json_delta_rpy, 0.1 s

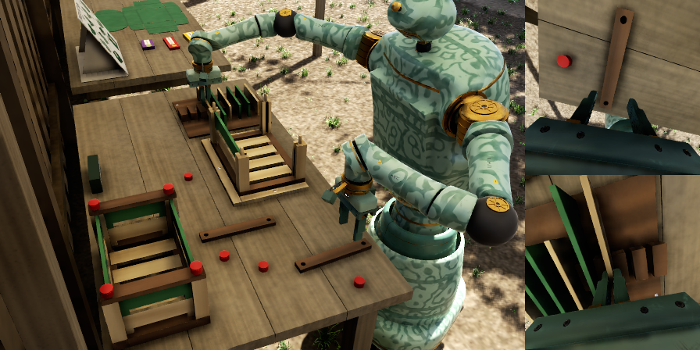R 576 -541 48, 0 0 -100, 100 0 0, 7. L 418 239 66, 0 0 -100, 6 -100 0, 54. Base. Camera 918 1011 869, -27 -76 -59, -94 34 0

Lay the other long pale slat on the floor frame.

{"right": {"position": {"x": 0.5, "y": -0.1, "z": 1.1}, "grip": 0.00}}
